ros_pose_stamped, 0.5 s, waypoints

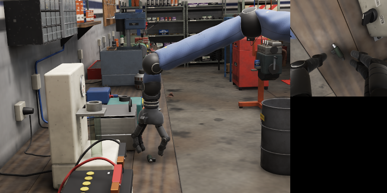R 899 -13 51, 1 5 -100, 96 27 3, 70, tips 0 -47 176, 15 46 178, -15 46 178. Camera -262 1122 614, 71 -68 -20, -70 -72 -3
pose: {position: {x: 0.8986, y: -0.0131, z: 0.0508}, orientation: {x: -0.606, y: -0.795, z: -0.022, w: 0.008}}
gripper: {position: 0.0701}
thumb: {thumb_x: 0.0000, thumb_y: -0.0468, thumb_z: 0.1763}
index: {index_x: 0.0152, index_y: 0.0460, index_z: 0.1780}
middle: {middle_x: -0.0152, middle_y: 0.0455, middle_z: 0.1784}

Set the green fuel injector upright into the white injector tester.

pose: {position: {x: 0.8871, y: -0.0054, z: 0.0548}, orientation: {x: -0.363, y: -0.932, z: -0.009, w: 0.001}}
gripper: {position: 0.0703}
thumb: {thumb_x: 0.0000, thumb_y: -0.0469, thumb_z: 0.1762}
index: {index_x: 0.0152, index_y: 0.0461, index_z: 0.1787}
middle: {middle_x: -0.0152, middle_y: 0.0465, middle_z: 0.1784}
